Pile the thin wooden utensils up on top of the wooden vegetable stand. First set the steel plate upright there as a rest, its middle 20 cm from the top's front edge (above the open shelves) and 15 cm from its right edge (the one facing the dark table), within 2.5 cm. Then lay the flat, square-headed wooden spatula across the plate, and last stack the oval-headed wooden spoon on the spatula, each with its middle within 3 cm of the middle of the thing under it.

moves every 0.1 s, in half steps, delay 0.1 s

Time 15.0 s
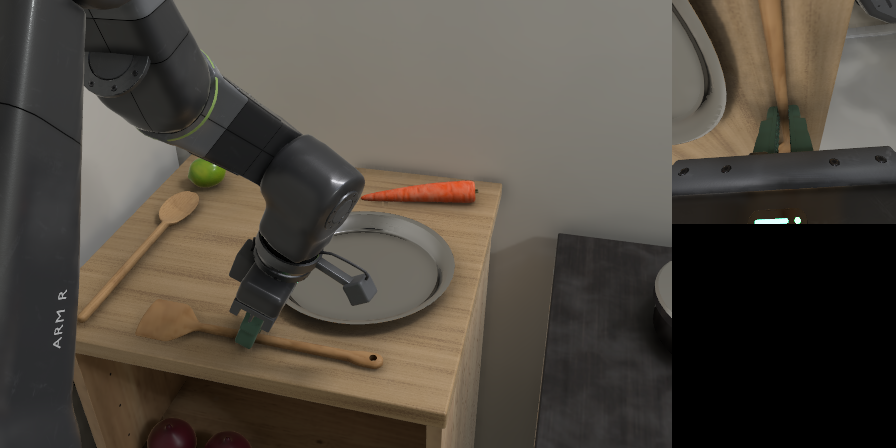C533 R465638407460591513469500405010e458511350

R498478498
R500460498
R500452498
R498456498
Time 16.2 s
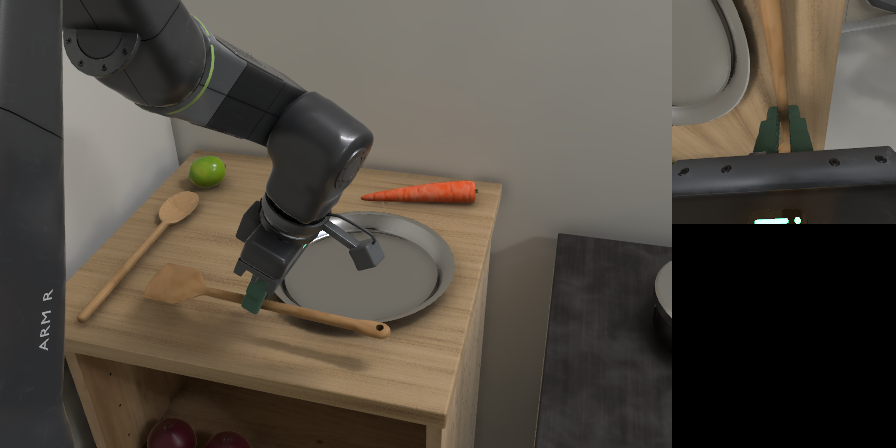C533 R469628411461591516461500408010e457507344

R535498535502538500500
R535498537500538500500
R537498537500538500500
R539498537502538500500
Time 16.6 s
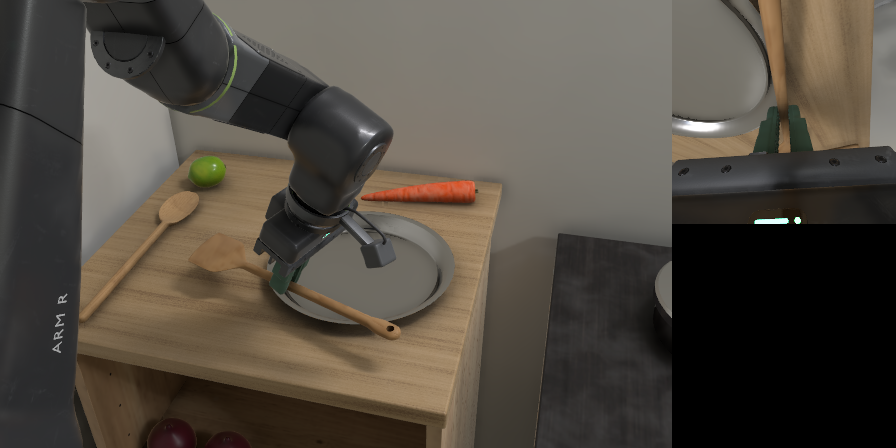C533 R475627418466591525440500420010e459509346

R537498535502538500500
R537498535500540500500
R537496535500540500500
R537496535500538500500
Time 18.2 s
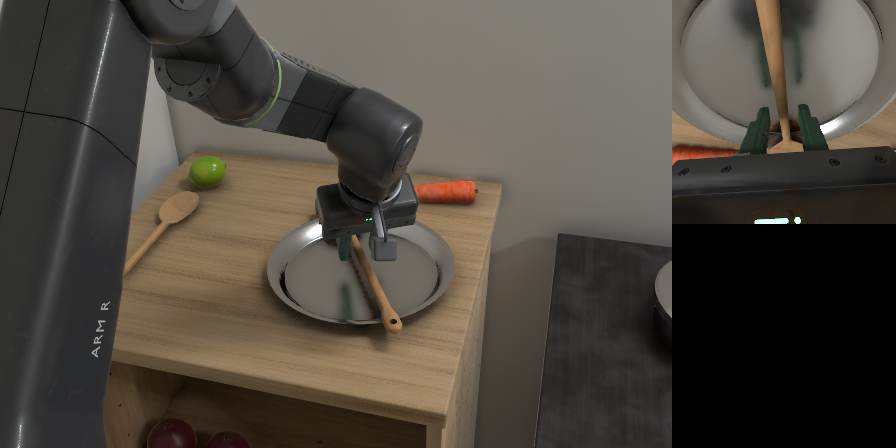C533 R498633440490590542403500477030e465518356

hold
hold
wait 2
R496472498500500500504
R490450499500502500500
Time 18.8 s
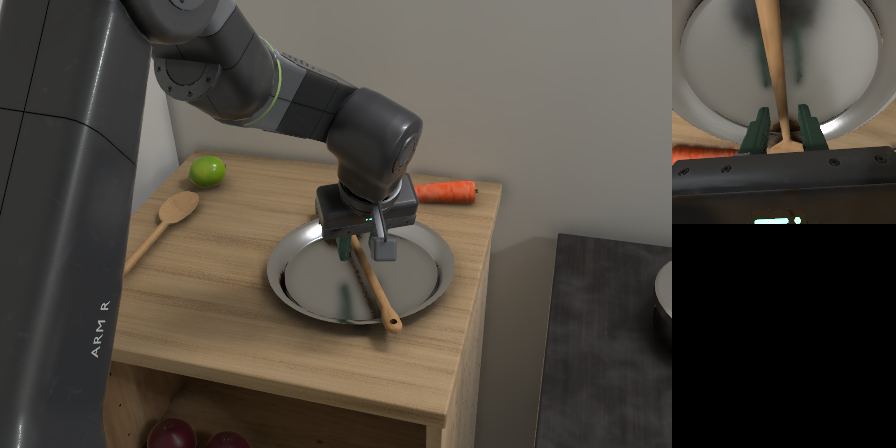C533 R498633440490590542403500477030e465518356

R460450503500508500500
R427470510500514500500
R405486518502520498500
R397500519502524500500
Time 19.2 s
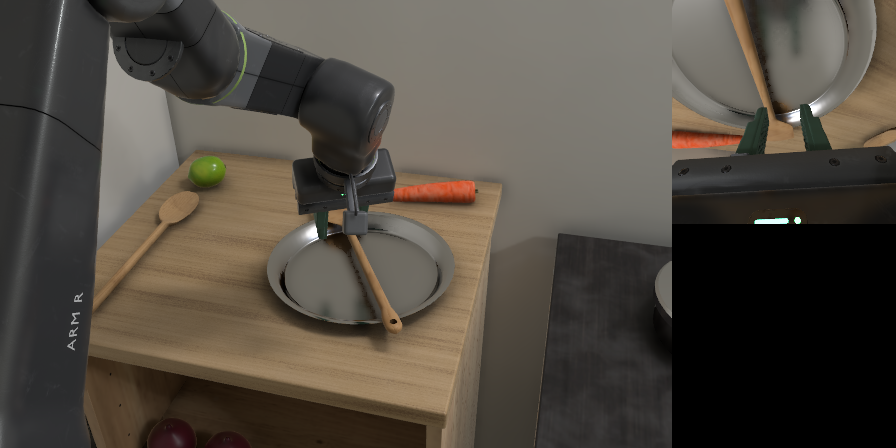C533 R490624441492590542402499482034e458513352

R393506521502524500500
R393506521502524500500
R393504519502526500500
R395504519502526500500
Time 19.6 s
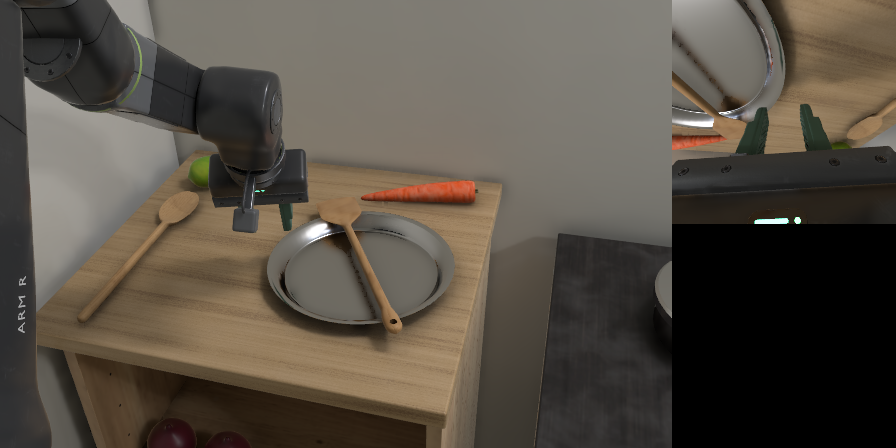C533 R467625446500590544400500500034e444512353

R395506519502524500500
R395506519502524500500
R397506517502524500500
R403504516502522502500
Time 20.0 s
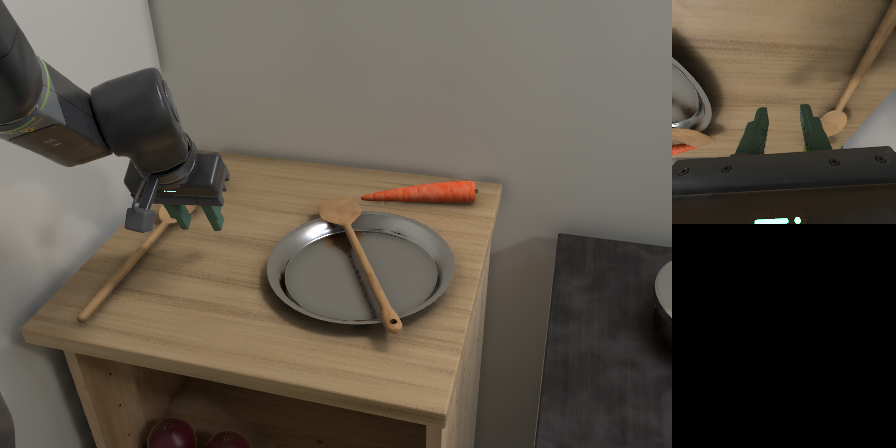C533 R444627450509590543402501519034e431514356

R421504515502514502500
R443502511502508500500
R470500503
R490498499
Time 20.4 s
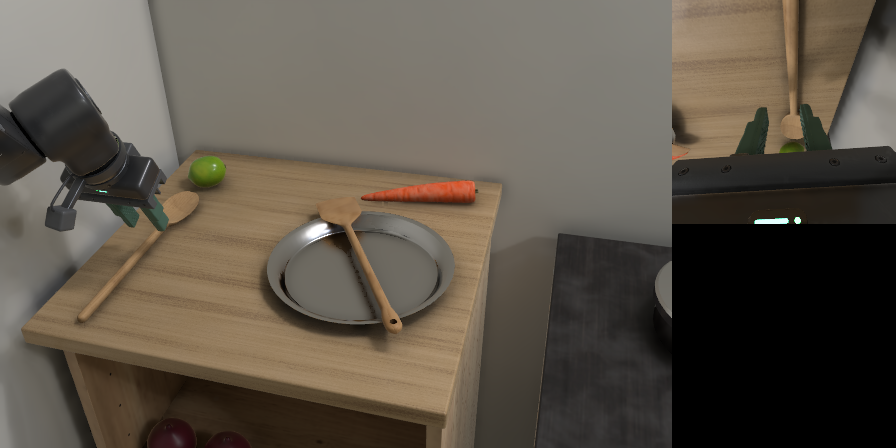C533 R427628454514589543405501530034e421517358

hold
hold
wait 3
R502498498
hold
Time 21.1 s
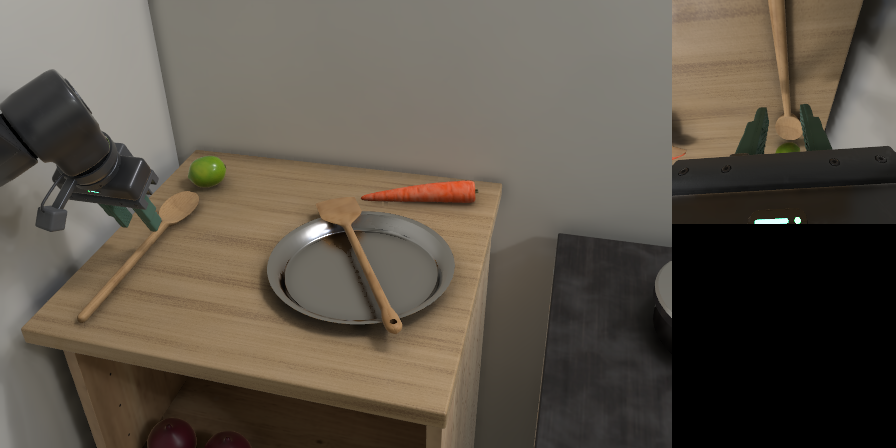C533 R425628454514589543405501530034e420517358

hold
hold
R498518500
R498538502500498502500
R498546504
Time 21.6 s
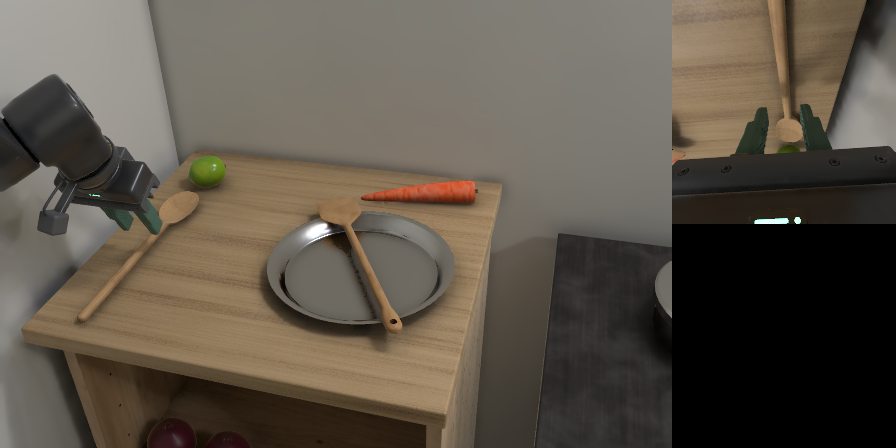C533 R425631454514589543405500530034e420518359

R498540504
R498522500
R500506498
hold
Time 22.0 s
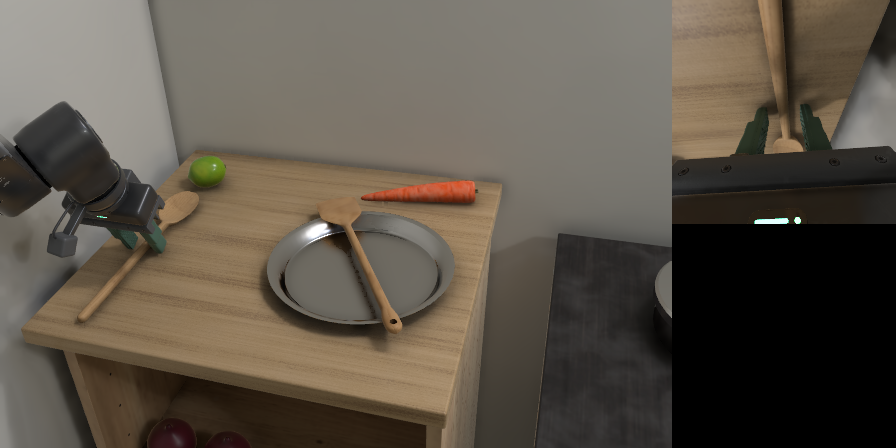C533 R425638455513589543404500529034e419522363

R500498498500500500466
hold
hold
hold
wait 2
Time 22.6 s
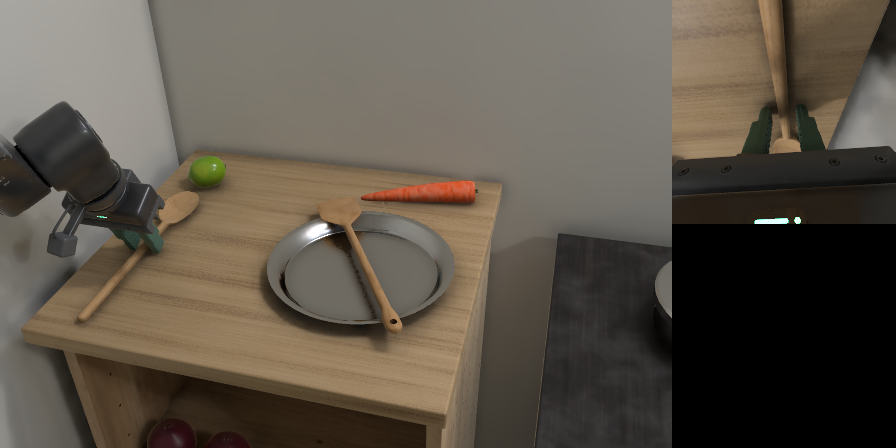C533 R425638455513589543404500529015e419522363

R500494498
R500472498
R500448498
R500438498
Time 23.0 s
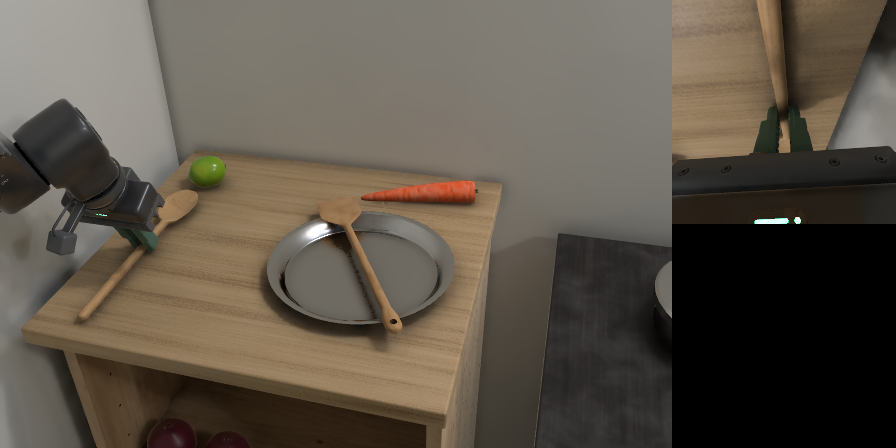C533 R425636455513589543404500529010e420521362

R500444498
R500466498
hold
hold
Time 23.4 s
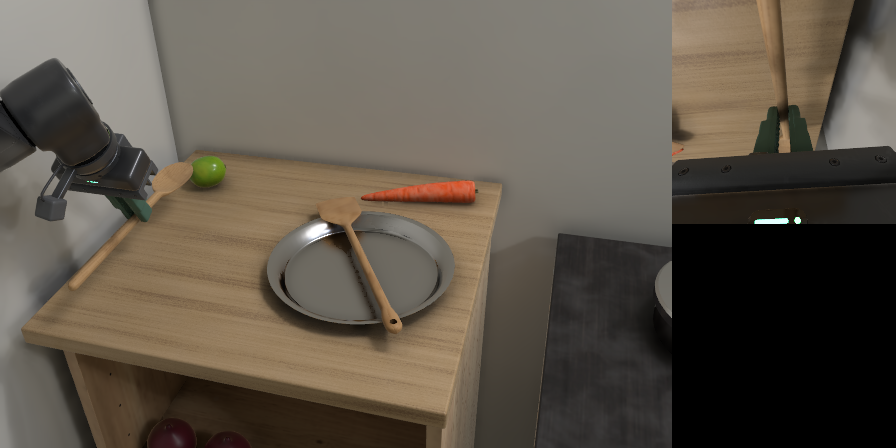C533 R425625455513589543404500529010e421516357

hold
hold
R526498494500498500500
R553498487500492500500
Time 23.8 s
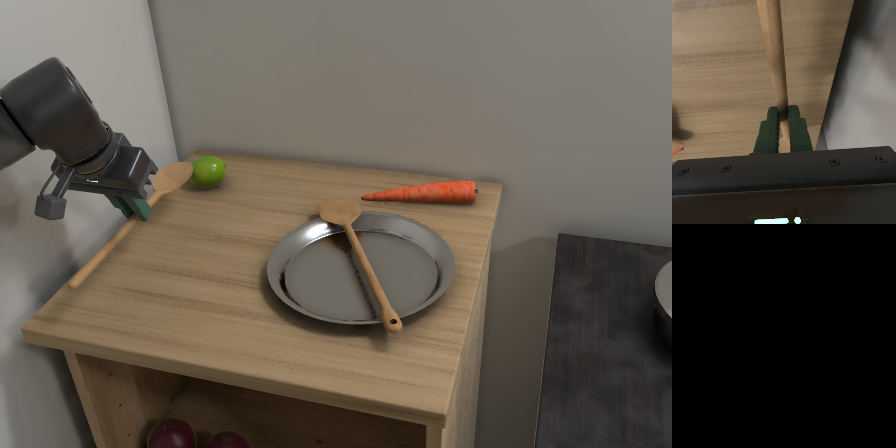C533 R425625455513589543404500529010e421516357

R581498483500484500500
R595496480502476500500
R604496477500472500500
R606498477500470500500
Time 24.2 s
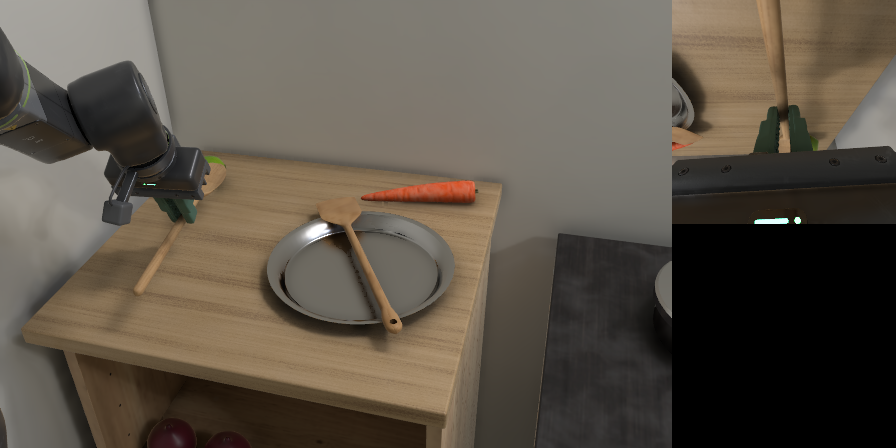C533 R441625452508589545402500518010e429513355

R604496477500470500500
R604496477500470498500
R604496477500468498500
R606498477500468498500
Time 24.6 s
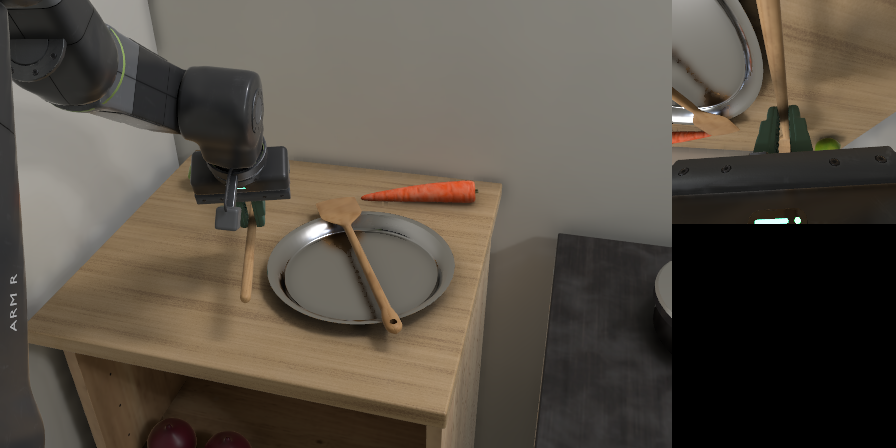C533 R467624447497589545400500493010e443512354

R606498475500468500500
R602498475500470500500
R588504478500480500500
R569512482500490498500
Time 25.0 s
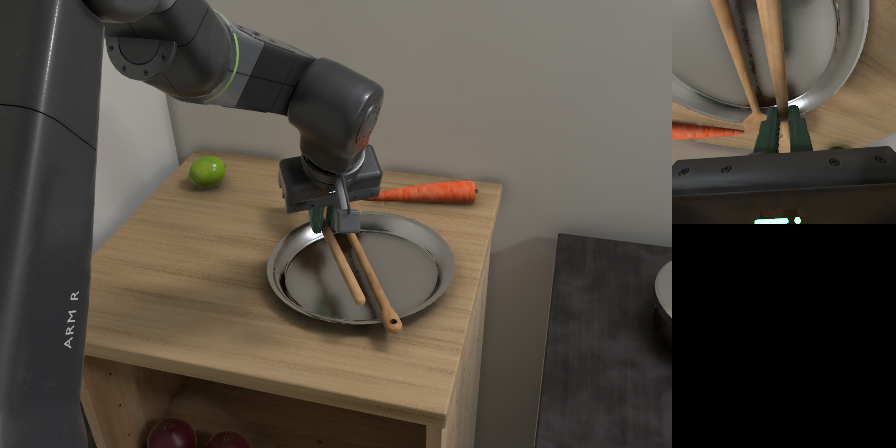C533 R490625443486589543404500471010e458514353

R537522489500496498500
R514526495500498500520
R502518498
hold
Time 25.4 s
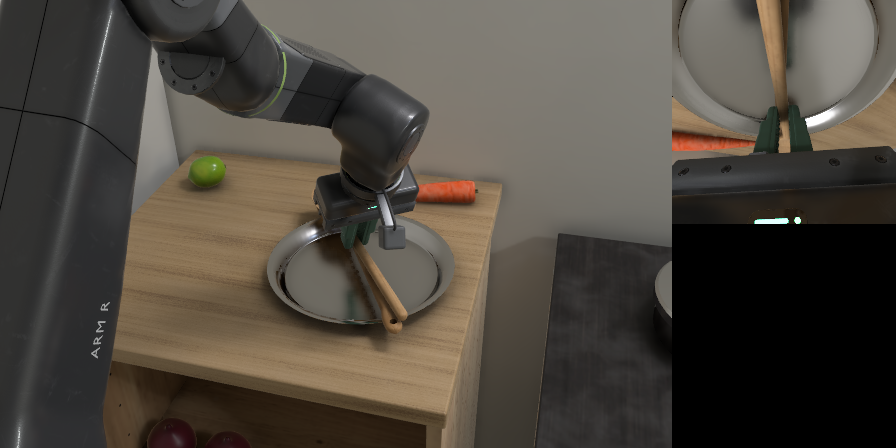C533 R497630441485589543405499468010e465518355

hold
R498498498
hold
hold
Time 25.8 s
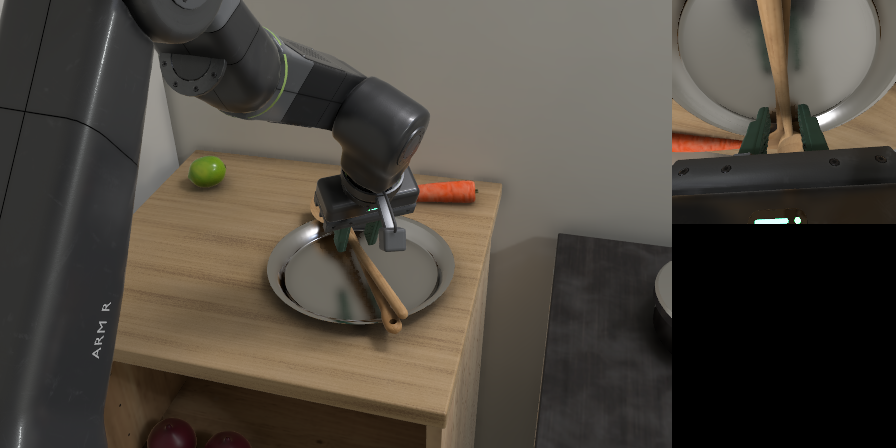C533 R497630441485589543405500468030e465518356

hold
hold
hold
R498498498
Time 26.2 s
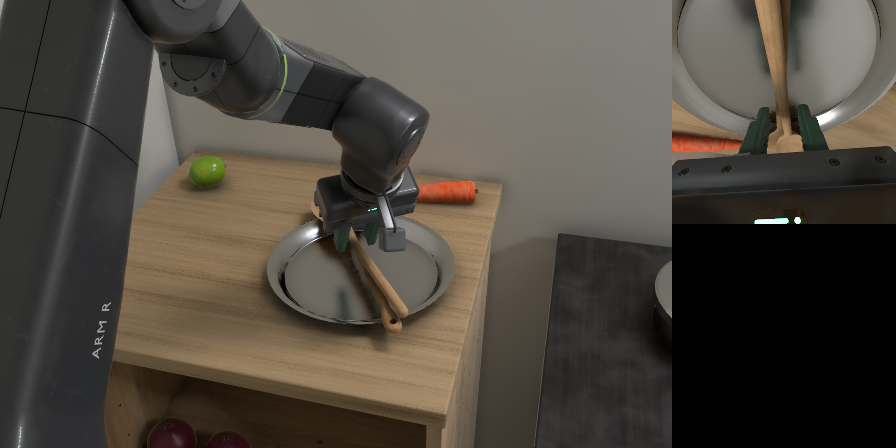C533 R497630441485589543405500468030e465518356

hold
hold
hold
R500494496
R500478496
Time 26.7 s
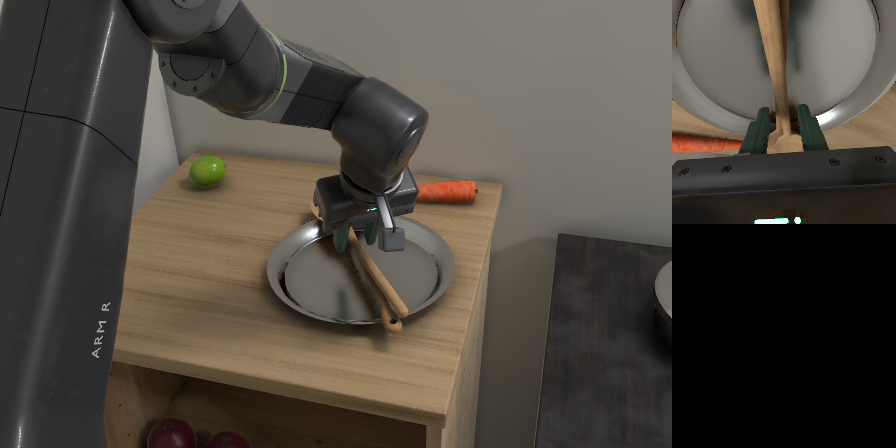C533 R497630441485589543405500468030e465518356

R497458494500500500530
R495440488
R492430481
R487424465
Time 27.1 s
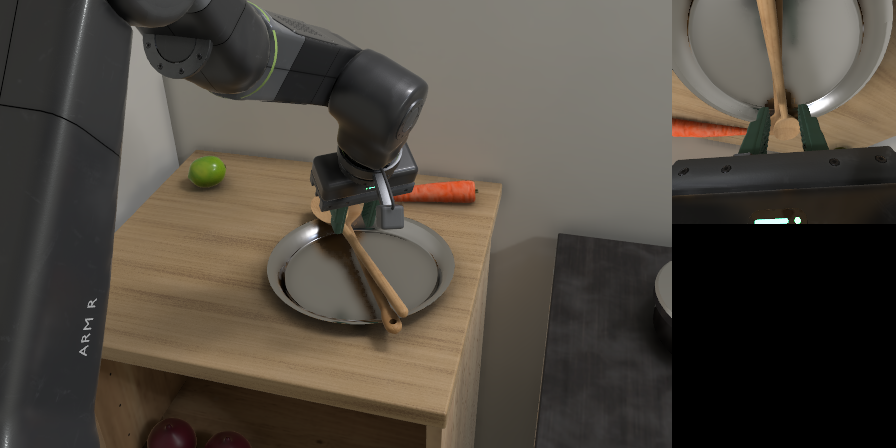C533 R496620440485589543405500468030e463514352

R482426453
R477430448
R477438448
R482450457
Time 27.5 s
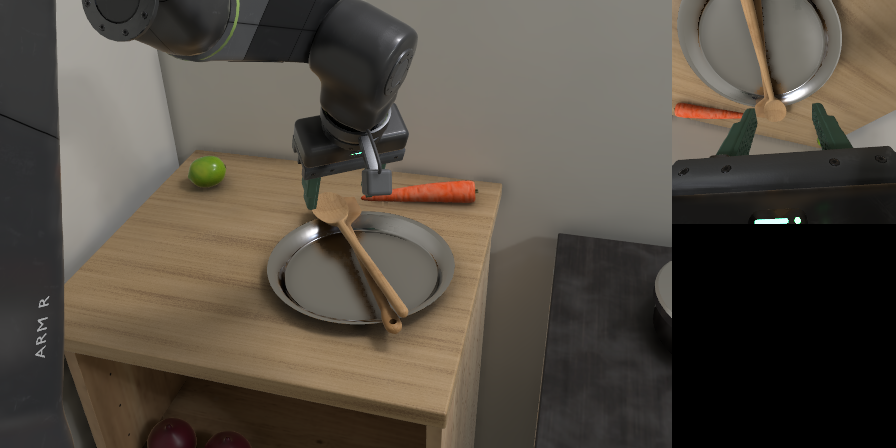C533 R493607431485589543405500468060e458505339

R487464469
R492482483500500500500
hold
R498498500
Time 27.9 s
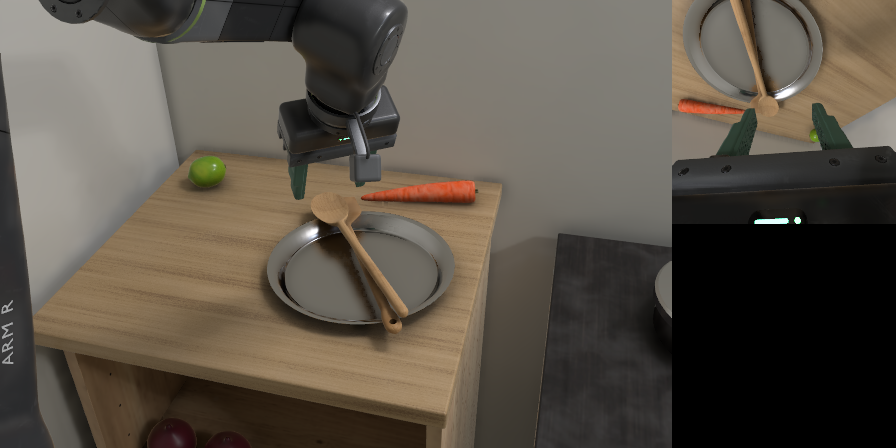C533 R490599424485589543405500468060e455500331

hold
hold
hold
hold
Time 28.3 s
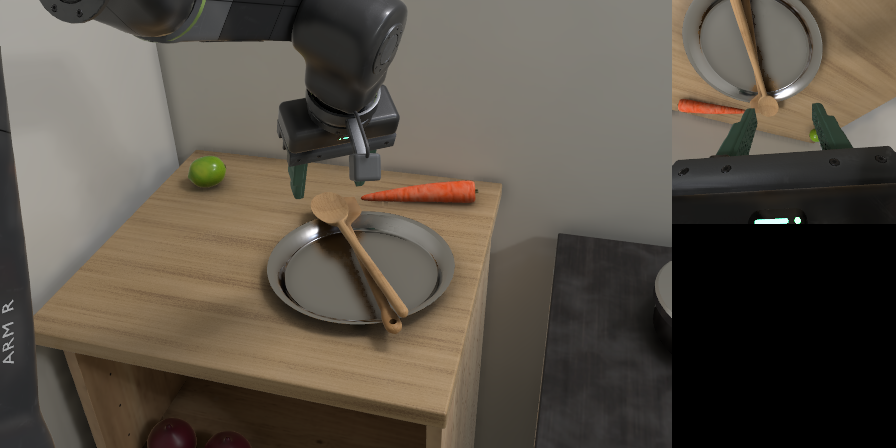C533 R490599425485589543405500468060e455500331

hold
hold
hold
hold
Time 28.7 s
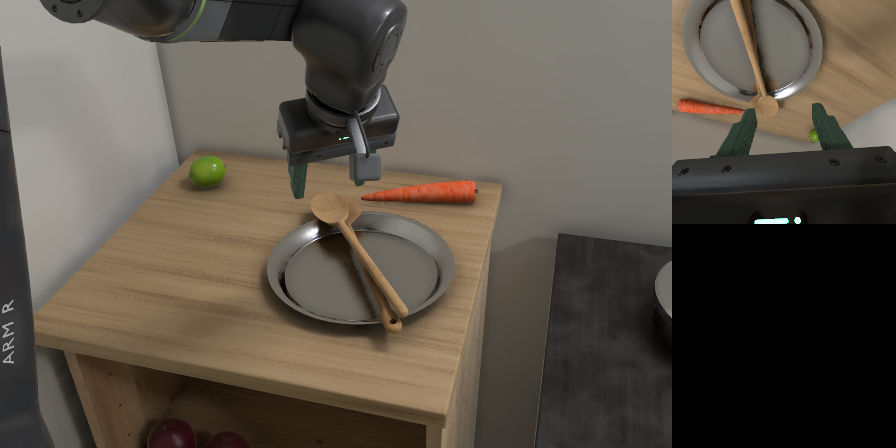C533 R490599425485589543405500468060e455500331

hold
hold
hold
hold
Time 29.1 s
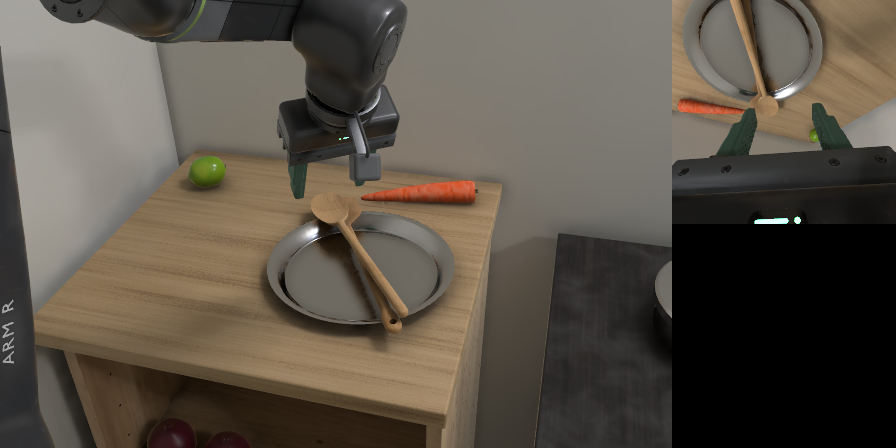C533 R490599425485589543405500468060e455500331

done
